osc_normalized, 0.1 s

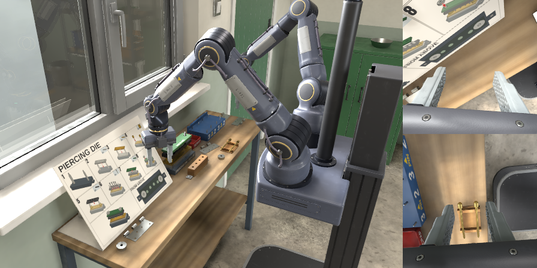R 401 -338 172, 0 0 -100, -100 1 0, 40. L 497 234 162, 0 -1 -100, -66 -75 0, 61. Base. Camera -135 1178 862, 39 -79 -46, -89 -45 1

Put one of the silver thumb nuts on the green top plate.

[0.000, 0.000, 0.000, 0.000, 0.000, 0.000, 0.27, -0.013, 0.122, -0.002, 0.000, -0.002, 0.123, -0.10, 0.000, 0.000, 0.000]
